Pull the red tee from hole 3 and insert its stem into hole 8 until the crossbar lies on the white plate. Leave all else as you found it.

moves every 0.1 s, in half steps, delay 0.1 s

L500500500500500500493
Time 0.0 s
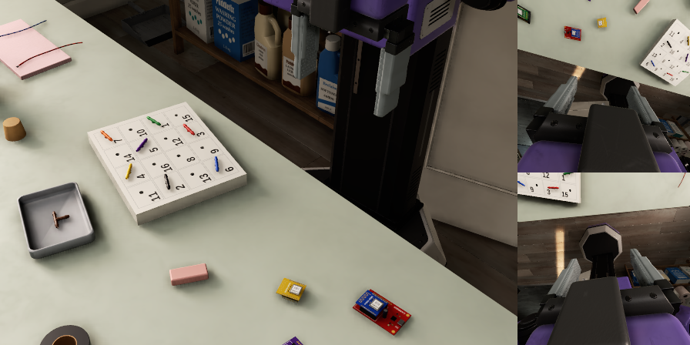C539 R478589487500600500425500566094e441542562 L525587394500600500425500566094e599544430

L485502513500512500500
L463504534500530500488
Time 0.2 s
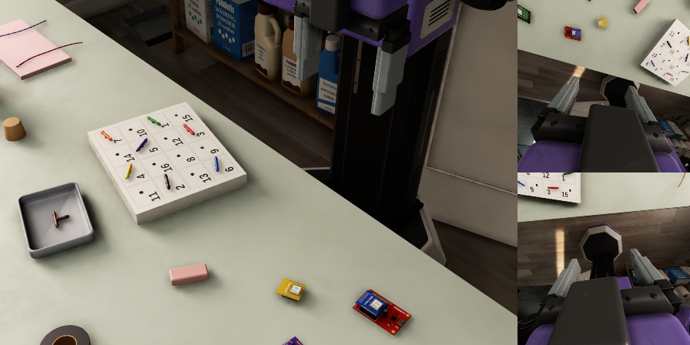C539 R478589487500600500425500566094e441542562 L524588394500600500426500567087e599544430

L435508560500552500500
L412514579500570500488e450500492
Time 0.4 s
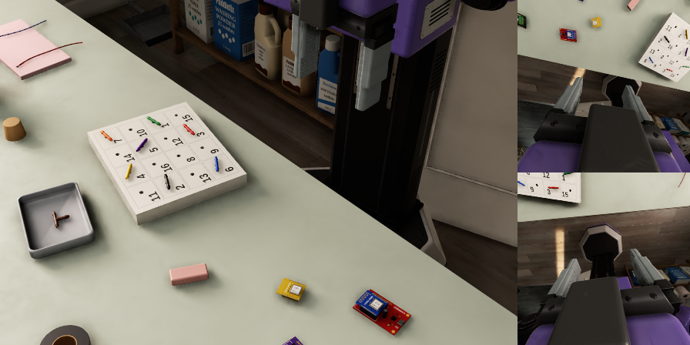C539 R478589487500600500425500566094e441542562 L520588398500600500435500576075e597543430

L399524592500580500500e438506486
L395532594500586500489e429510485
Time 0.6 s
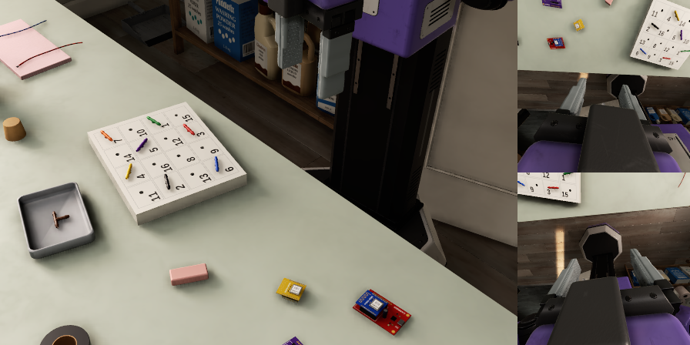C539 R478589487500600500425500566094e441542562 L512590406500600500453500588063e592544429

L395542594500588500500e425516486
L398552595501588502488e421522486
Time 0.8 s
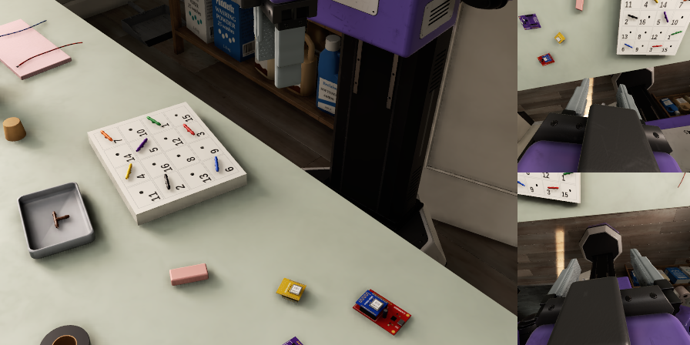C539 R478589487500600500425500566094e441541562 L503593413501600500477501597052e585544428

L403566591501588502500e417532484
L407578586501588502489e417540484
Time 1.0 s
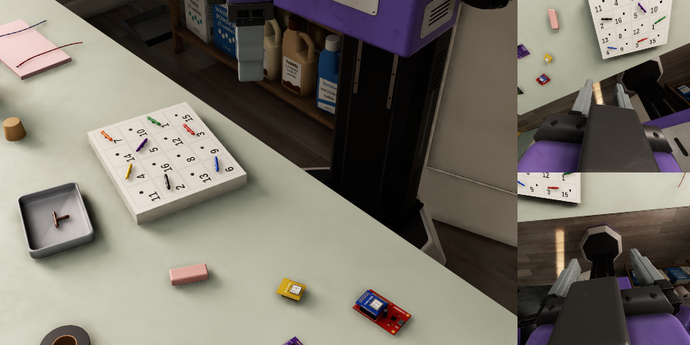C539 R478589487500600500425500566094e441542562 L495598421501600500502500600040e578547427

L412590579501588502500e418550483
L419602572501588502495e420560482
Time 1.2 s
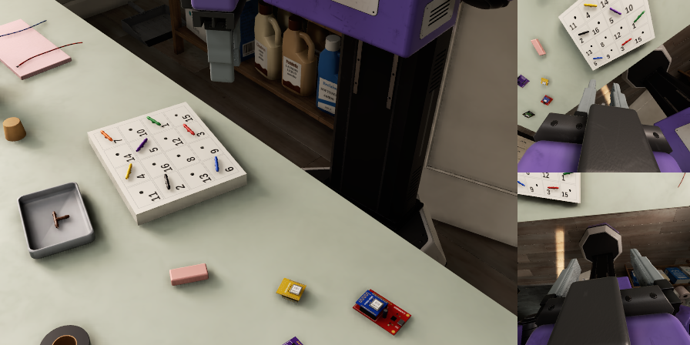C539 R478589487500600500425500566094e441542562 L488605428501600500527500596029e571550426

L430608564501586502500e427566482
L442612553501582502500e435570483
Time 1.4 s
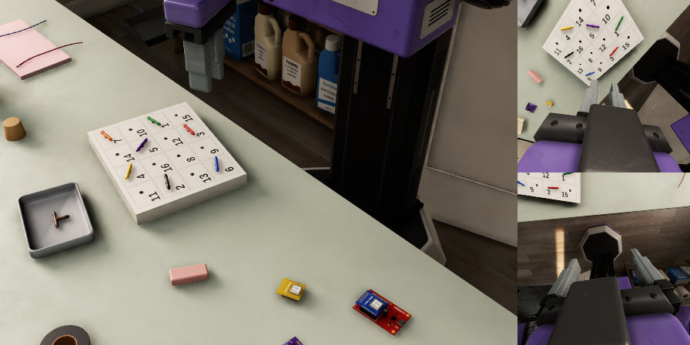C539 R478589487500600500425500566094e441541562 L481614434501600500550500587024e564556425

L455602540500572503500e449568485
L469588528500558503500
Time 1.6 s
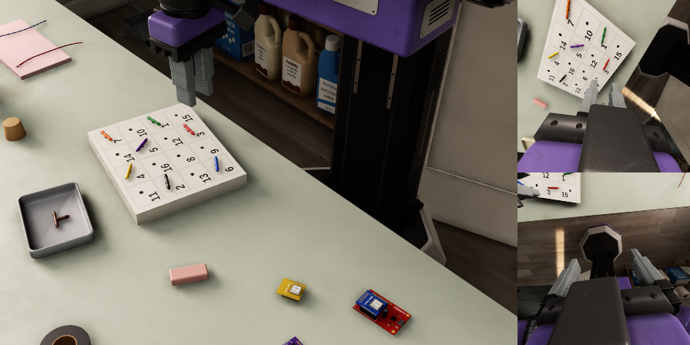C539 R478589487500600500425500566094e441541562 L477623438501600500568499573024e559561424

L481560519500540503500
L490534510
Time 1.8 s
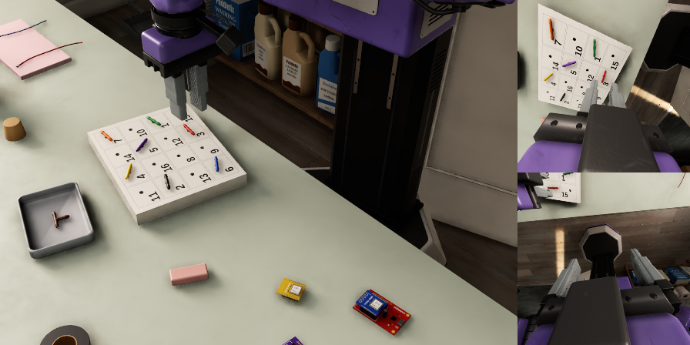C539 R478589487500600500425500566094e441542562 L475629440500600500578500563024e557565423

hold
L500504500500502500500
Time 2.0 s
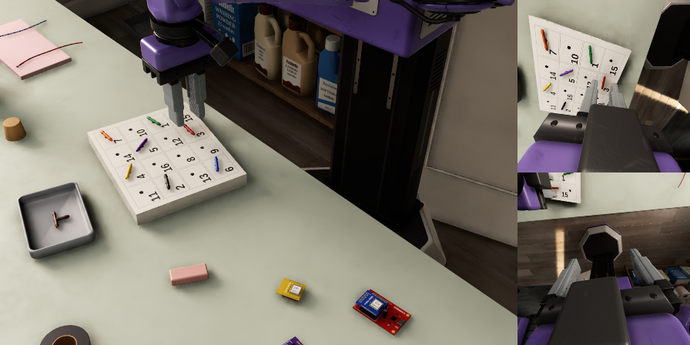C539 R478589487500600500425500566094e441542562 L475630440500600500580500560024e557566423

hold
hold
L502516499500502500496
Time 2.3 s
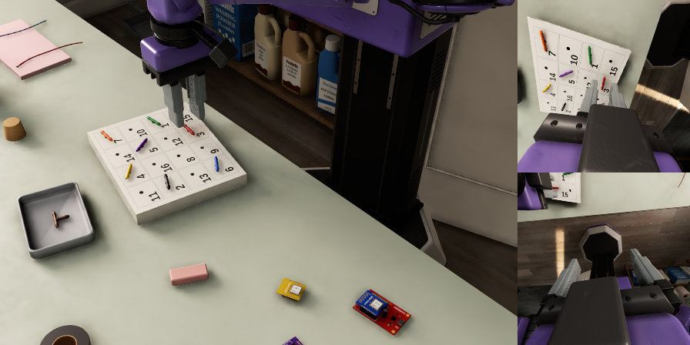C539 R478589487500600500425500566094e441542562 L475630440500600500580500560024e557566423

L503530498500502500489
L503532498
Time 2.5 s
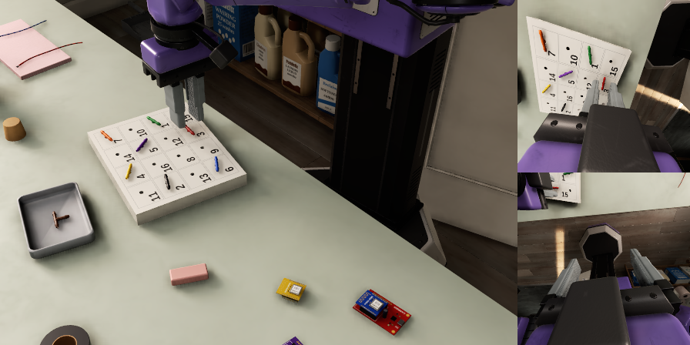C539 R478589487500600500425500566094e441542562 L475632440500600500580500560013e557567423

L502524499
L500512500
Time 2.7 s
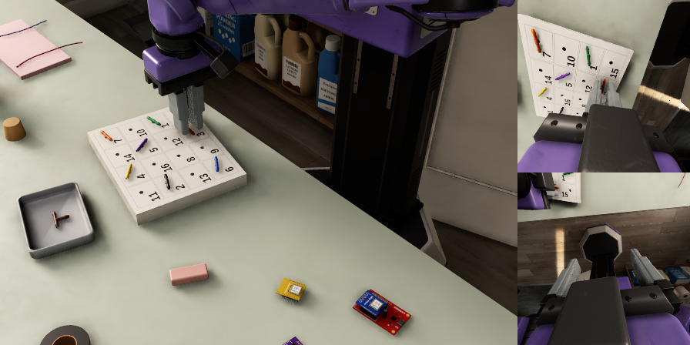C539 R478589487500600500425500566094e441542562 L475635440500600500580500559013e556568422

hold
hold
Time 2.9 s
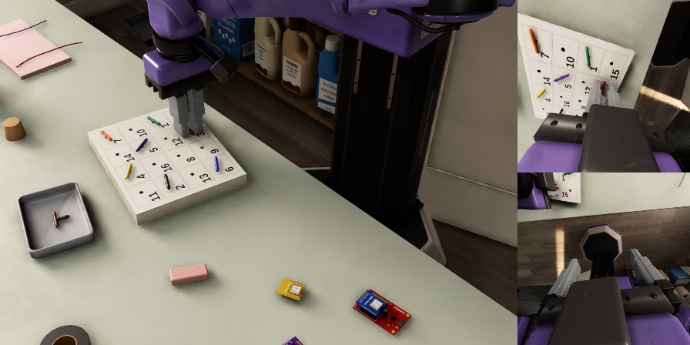C539 R478589487500600500425500566094e441542562 L475635440500600500580500559013e556569422

hold
L500500500500500500487
hold
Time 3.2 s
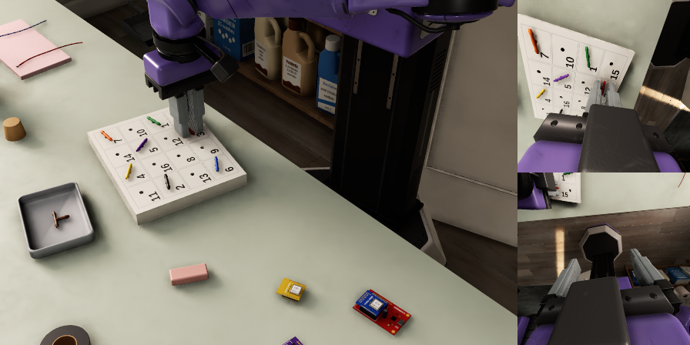C539 R478589487500600500425500566094e441542562 L475635440500600500580500559010e556568422

hold
hold
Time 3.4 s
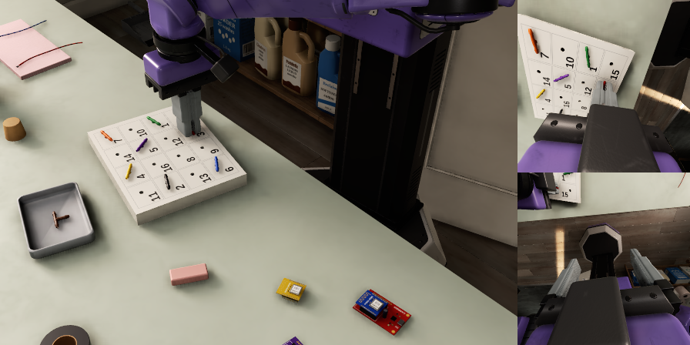C539 R478589487500600500425500566094e441542562 L475635440500600500580500559004e556569422

L500498500502500503500
L502494499506500505500
L503490498512500509500
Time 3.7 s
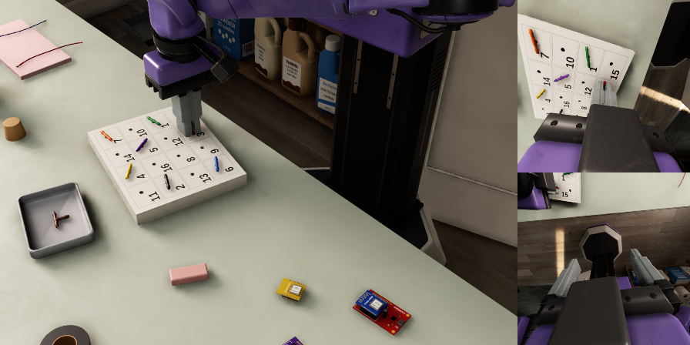C539 R478589487500600500425500566094e441542562 L475635440499600501581500559004e557569422

L504488495514500509500
L504490495517500513500
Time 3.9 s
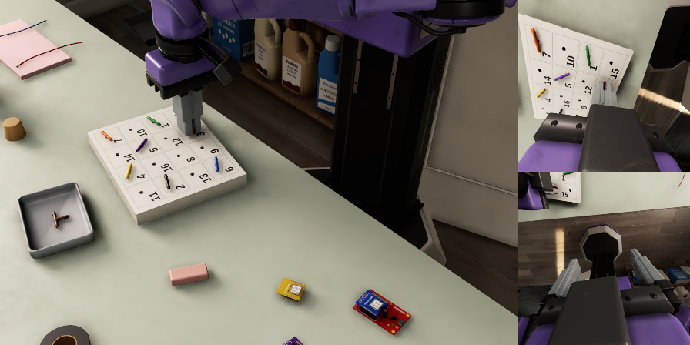C539 R478589487500600500425500566094e441542562 L476634440496600505581500559004e559569420

L504494495522500516500e539530476
L503496498524500519500
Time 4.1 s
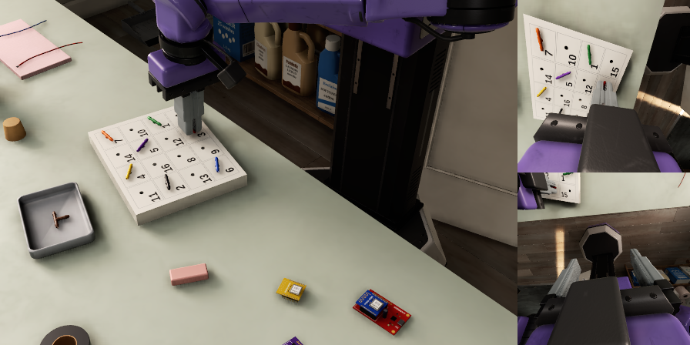C539 R478589487500600500425500566094e441542562 L476634439492599511580500559004e562571419

L503496498526500518500
L502494496521500515500
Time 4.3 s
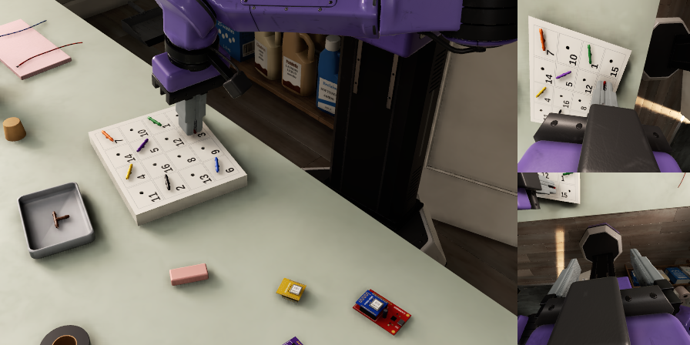C539 R478589487500600500425500566094e441541562 L476633439487598518581500559004e566574417

L502492499510500507500
L500486500496500498500
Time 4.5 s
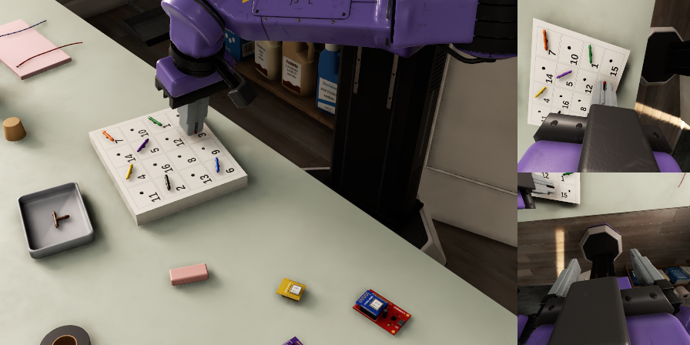C539 R478589487500600500425500566094e441541562 L476633439484596522580500559004e568576416

L500480503483500487500
L498478501479500485500
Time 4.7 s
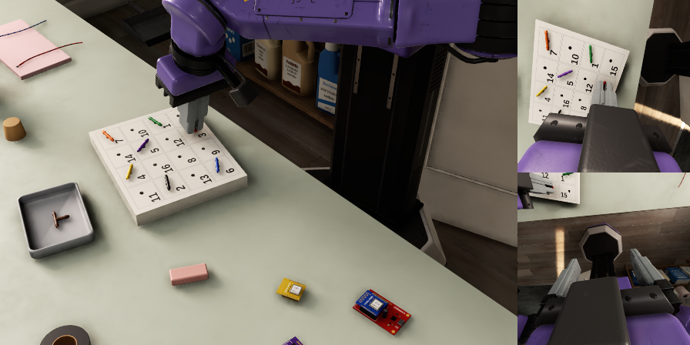C539 R478589487500600500425500566094e441541562 L476631439486597519581500559004e567574416

L498484501485500489500
hold
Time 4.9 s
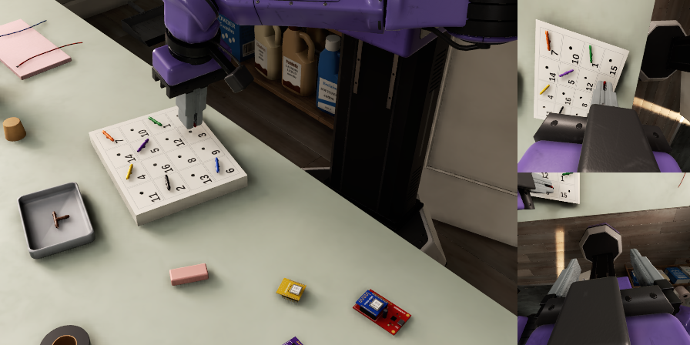C539 R478589487500600500425500566094e441541562 L476630439490599514581500559004e564571418

hold
hold
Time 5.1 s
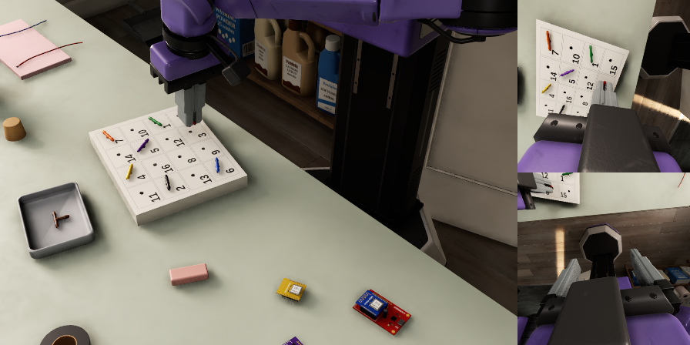C539 R478589487500600500425500566094e441541562 L476630439491599513581500559004e564570418

hold
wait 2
L498494484495500496500
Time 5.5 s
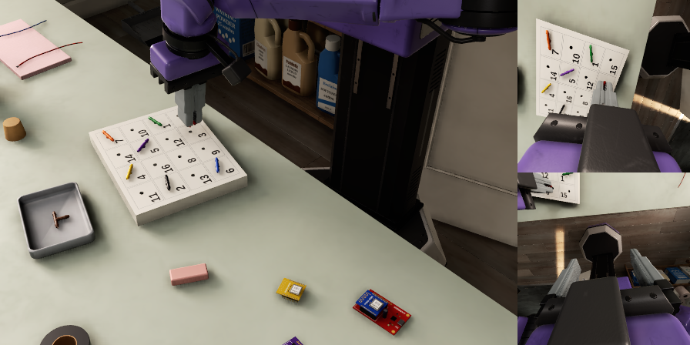C539 R478589487500600500425500566094e441541562 L476629439491599513581500559004e564570418

L494490465490500493500e483496507
L491492444486500488500
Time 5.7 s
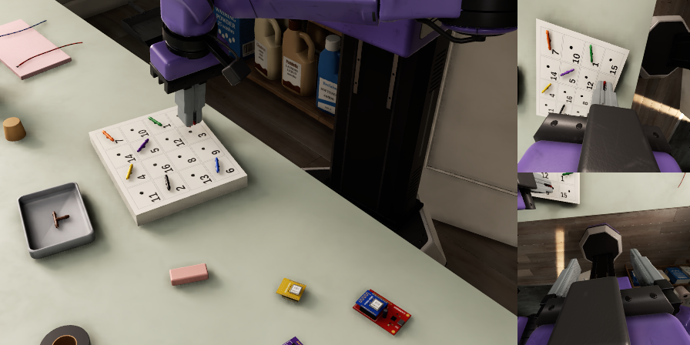C539 R478589487500600500425500566094e441541562 L476629438491599511581500559004e563569419

L489500434483500487500
L491510437483500487500
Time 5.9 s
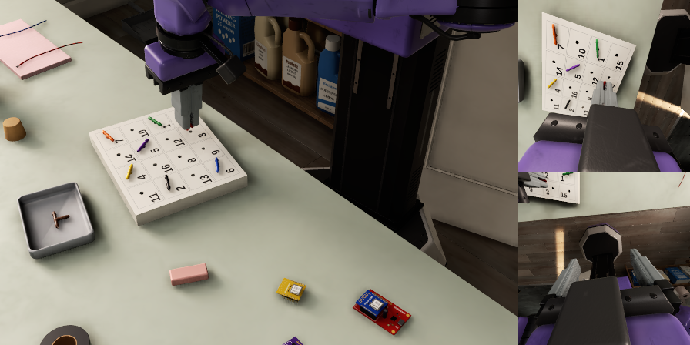C539 R478589487500600500425500566094e441541562 L475628433495600507581500559004e560569420

L492516449486500491500
L496514468
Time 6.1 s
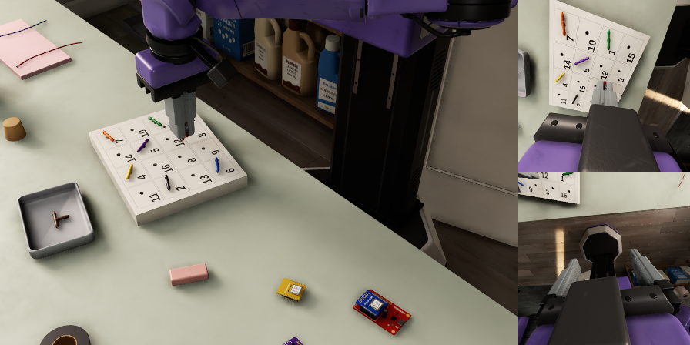C539 R478589487500600500425500566094e441541562 L474629428499600503581499559004e558569421

hold
hold
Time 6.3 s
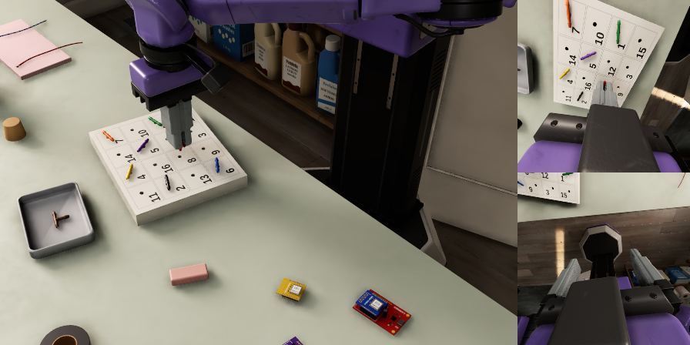C539 R478589487500600500425500566094e441541562 L474631425500600500581500559004e557570421

hold
hold
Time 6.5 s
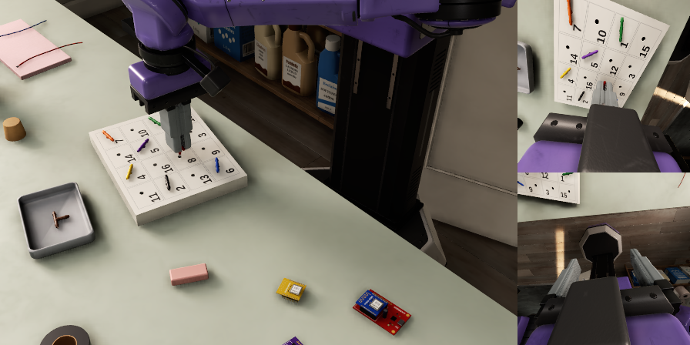C539 R478589487500600500425500566094e441541562 L474631425500600500581500559004e557570421

hold
L500502500
L500506500
L500508500
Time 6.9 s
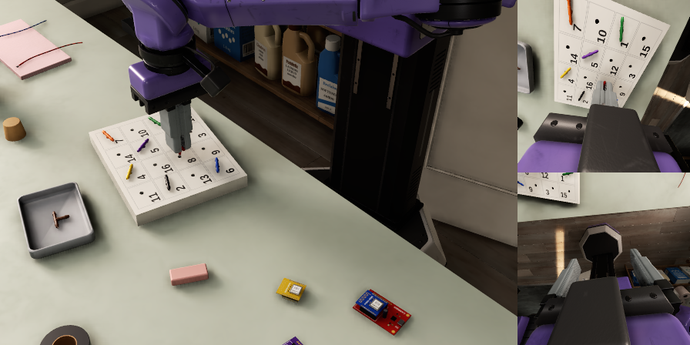C539 R478589487500600500425500566094e441541562 L474631425500600500581500559004e557570421

L500508500
L500510500
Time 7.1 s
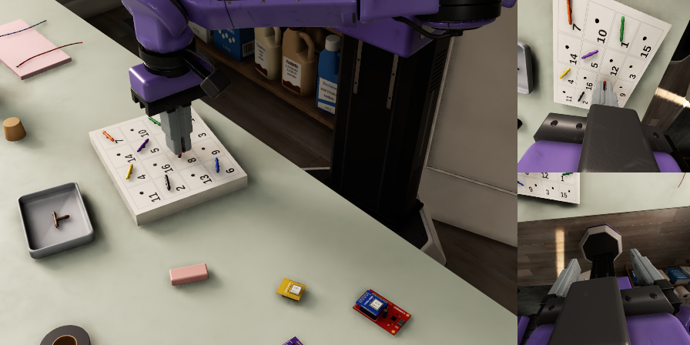C539 R478589487500600500425500566094e441542562 L474632425500600500581500559004e557570421

L500512500
L500512500
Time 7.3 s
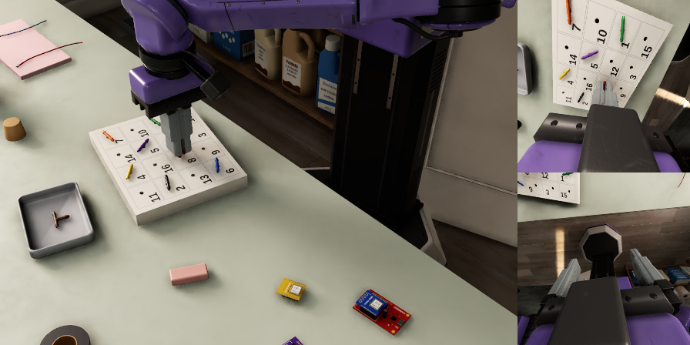C539 R478589487500600500425500566094e441542562 L474633425500600500581500559004e557570421

L500512500
L500514500
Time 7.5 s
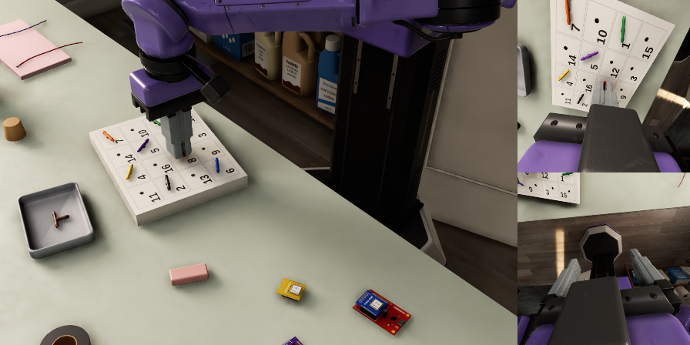C539 R478589487500600500425500566094e441542562 L474634425500600500581500559004e557571421

L500514500
hold
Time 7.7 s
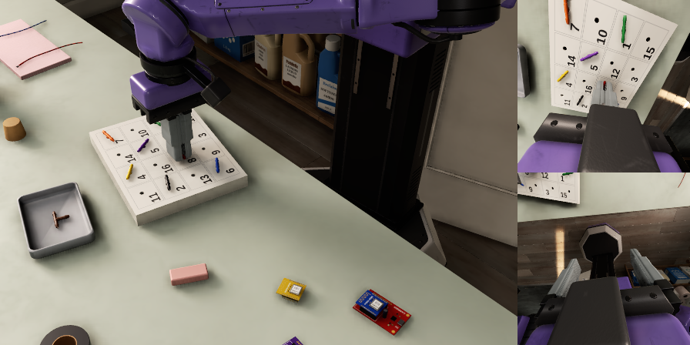C539 R478589487500600500425500566094e441542562 L474635425500600500581500559004e557571421

hold
hold
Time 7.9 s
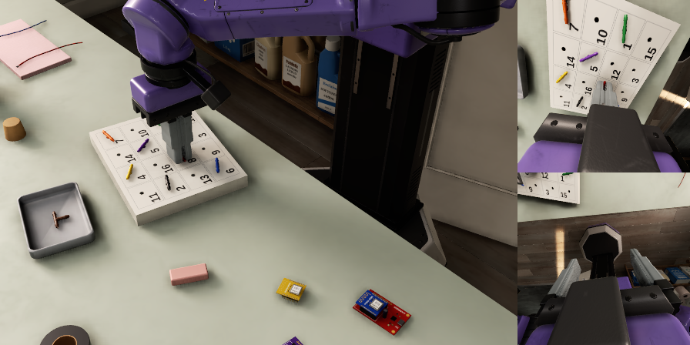C539 R478589487500600500425500566094e441541562 L474635425500600500581500559004e557571421

L500500500500500500510
L500498500500500500514
hold
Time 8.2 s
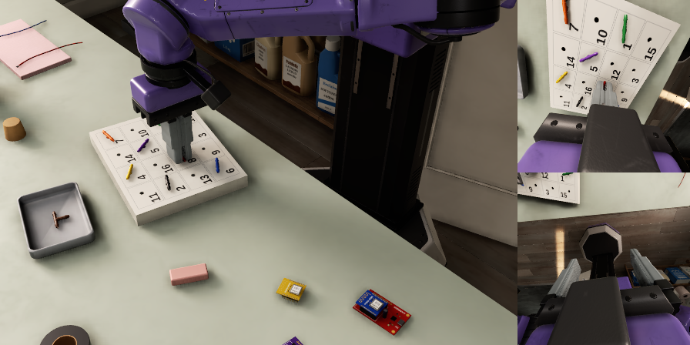C539 R478589487500600500425500566094e441542562 L474635425500600500581500559018e557571421

L500496500
L500484500e502502499
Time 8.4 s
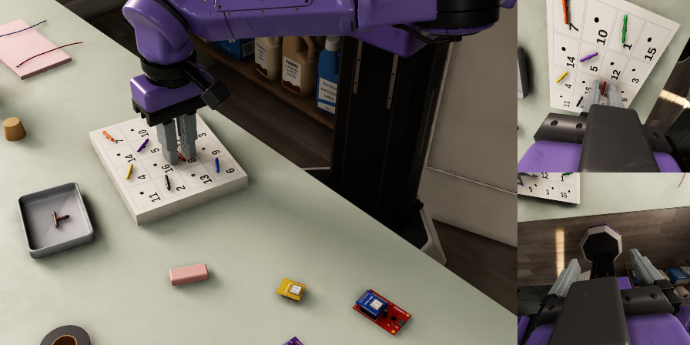C539 R478589487500600500425500566094e441542562 L474635425500600500581500559018e557571421

L500464500500500500522
L500434500
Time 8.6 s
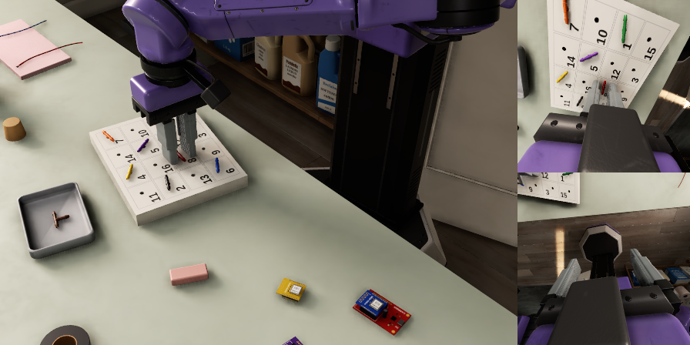C539 R478589487500600500425500566094e441542562 L474634425500600500581500559033e557571421

L500410500500500500510
L501406502
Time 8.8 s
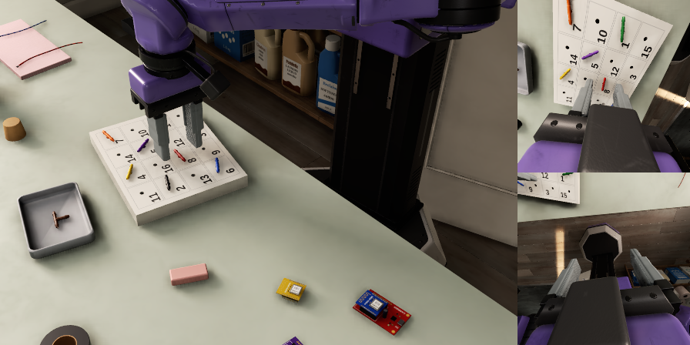C539 R478589487500600500425500566094e441542562 L474629424500600500581500559050e557568422

L501416502
L500444500
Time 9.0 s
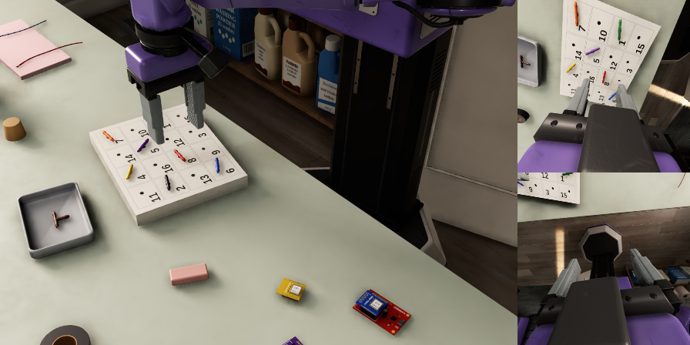C539 R478589487500600500425500566094e441542562 L474620425500600500581500559050e558564423

L500472500e498492504
hold
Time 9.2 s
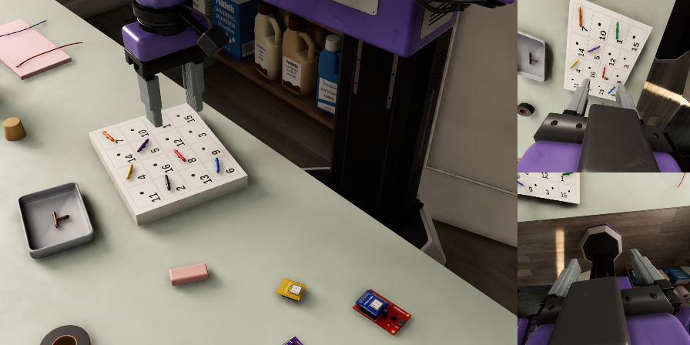C539 R478589487500600500425500566094e441542562 L474616425500600500581500559050e558563424

hold
hold
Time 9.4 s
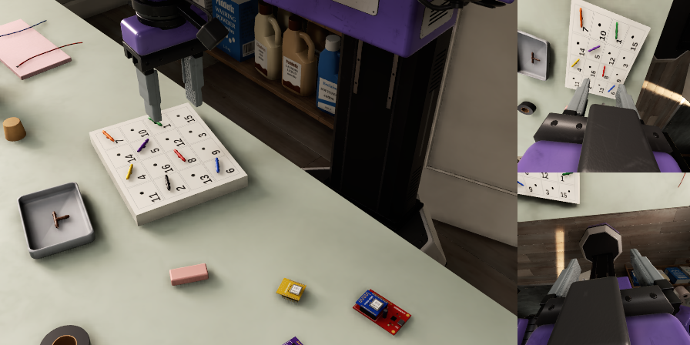C539 R478589487500600500425500566094e441541562 L474615425500600500581500559050e558563424

hold
hold
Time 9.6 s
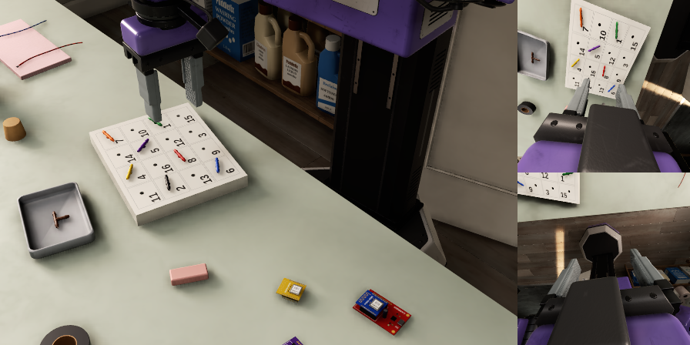C539 R478589487500600500425500566094e441541562 L474615425500600500581500559050e558563424

hold
hold
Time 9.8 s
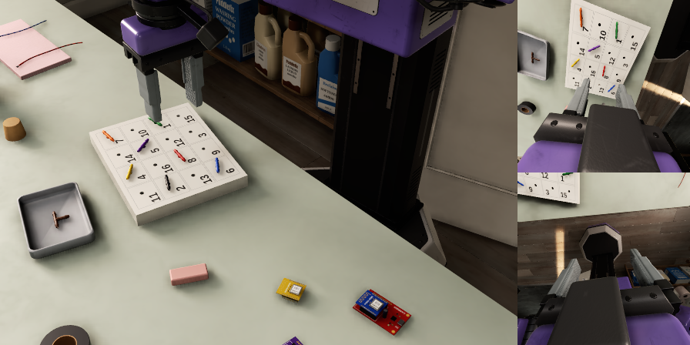C539 R478589487500600500425500566094e441541562 L474615425500600500581500559050e558563424

hold
hold
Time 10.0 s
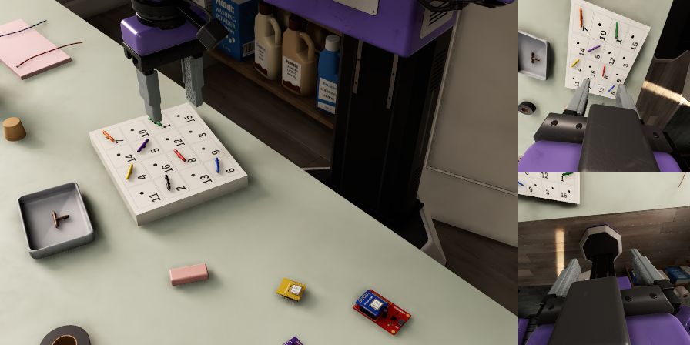C539 R478589487500600500425500566094e441541562 L474615425500600500581500559050e558563424

hold
